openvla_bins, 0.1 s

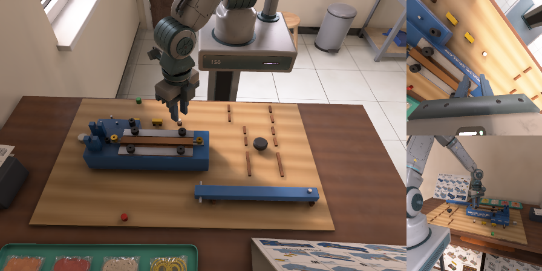R -65 -61 728, -3 63 77, 65 -58 50, 26. Base. Camera 646, 3 -63 -77

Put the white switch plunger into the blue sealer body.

127 124 140 127 109 104 59 128 128 128
